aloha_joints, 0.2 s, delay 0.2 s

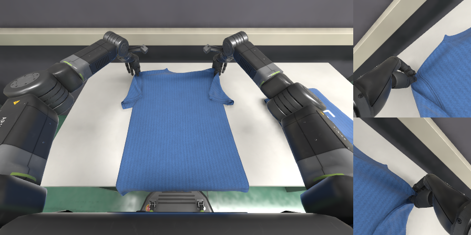R joints 77 21 -61 50 50 -67 25, 705 -210 71, -9 0 -100, 100 -1 -9, 0, tips 12 46 122, 23 51 126, 2 52 128, -12 47 122, -28 49 109. L joints 85 25 -82 50 67 -59 28, 705 220 70, -9 0 -100, -100 1 9, 0, tips 17 -47 124, 23 -56 127, 7 -52 127, -13 -47 122, -27 -49 110. Torso joints 256. Base. Head 0 52. Camera 104 0 533, 56 0 -83, 0 -100 0
[1.491, 0.432, -1.439, 0.866, 1.167, -1.033, 0.496, 0.00, 0.017, -0.047, 0.124, 0.023, -0.056, 0.127, 0.007, -0.052, 0.127, -0.013, -0.047, 0.122, -0.027, -0.049, 0.110, 1.348, 0.372, -1.062, 0.871, 0.876, -1.175, 0.441, 0.00, 0.012, 0.046, 0.122, 0.023, 0.051, 0.126, 0.002, 0.052, 0.128, -0.012, 0.047, 0.122, -0.028, 0.049, 0.109, 0.256, 0.000, 0.000, 0.000, 0.002, 0.906]

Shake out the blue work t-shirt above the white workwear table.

[1.460, 0.384, -1.428, 0.763, 1.098, -0.872, 0.488, 0.00, 0.021, -0.087, 0.099, 0.018, -0.027, 0.113, 0.005, -0.038, 0.119, -0.013, -0.047, 0.122, -0.028, -0.050, 0.110, 1.331, 0.335, -1.057, 0.780, 0.811, -0.999, 0.429, 0.00, 0.021, 0.082, 0.099, 0.018, 0.025, 0.112, 0.005, 0.035, 0.118, -0.012, 0.047, 0.122, -0.028, 0.049, 0.109, 0.256, 0.000, 0.000, 0.000, 0.002, 0.905]
